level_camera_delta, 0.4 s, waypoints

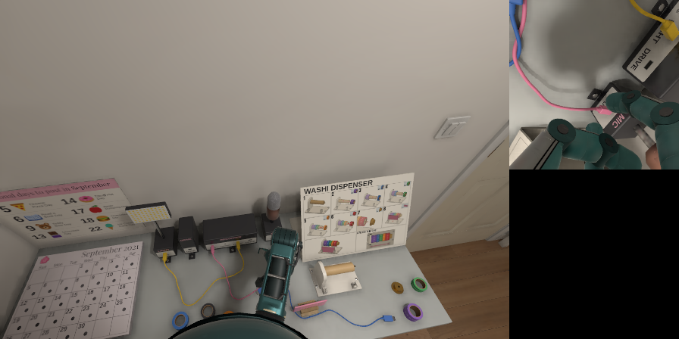R 66 831 363, -12 84 53, -21 -55 81, 33, tips 0 30 107, 19 11 152, -19 11 152. Base. Camera 913, 0 74 68, 100 0 0

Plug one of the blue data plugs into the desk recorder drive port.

R476491451500485501499t500499500i500500500m500500500 B500500500
